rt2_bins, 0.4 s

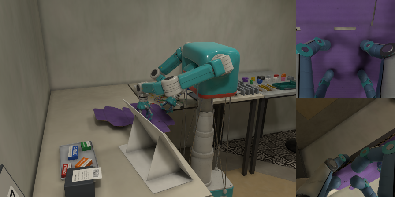R 284 -62 812, 62 23 -75, 69 28 66, 6, tips 0 0 123, 20 0 91, 0 19 91, -20 0 90. L 446 50 835, 0 -1 -100, 64 77 -1, 66, tips 0 40 123, 40 0 123, 0 -40 123, -40 0 123. Base. Camera 722 1591 1538, -18 -92 -34, -98 20 -1

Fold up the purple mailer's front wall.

0 124 126 149 128 127 130 242 128 128 128 128 128 128 128 128 128 128 128 128 128 128 128 128 128 128 122 128 128 128 128 128 128 128 128 128 128 128 128 128 128 128
